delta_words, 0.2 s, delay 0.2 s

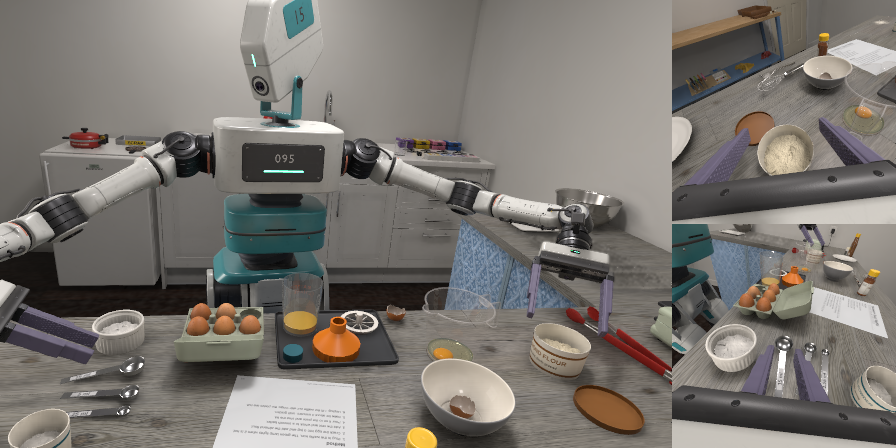R -386 473 610, 81 53 26, 30 0 -95, 34. L 494 427 735, -33 57 -75, -92 0 40, 118. Base. Camera 537, 3 34 94, 100 -8 0

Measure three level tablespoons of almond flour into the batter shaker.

R left 2 down 18 near 1 tipaway 0 close 3 L right 3 down 21 near 1 tipaway 0 B500500500
